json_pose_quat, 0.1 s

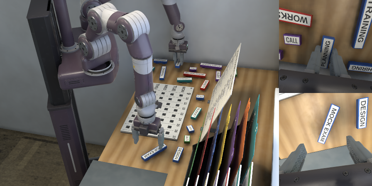R 217 -423 78, -1 0 -100, 87 -49 -1, 94. L 480 208 34, 1 0 -100, -90 43 0, 24. Base. Camera 115 -1491 1106, 6 81 -59, 99 -14 -8
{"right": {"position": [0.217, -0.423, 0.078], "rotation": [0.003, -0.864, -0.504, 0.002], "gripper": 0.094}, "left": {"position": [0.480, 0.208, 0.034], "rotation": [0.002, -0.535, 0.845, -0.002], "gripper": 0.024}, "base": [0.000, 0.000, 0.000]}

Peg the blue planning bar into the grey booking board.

{"left": {"position": [0.453, 0.185, 0.051], "rotation": [0.000, -0.535, 0.845, -0.001], "gripper": 0.000}}
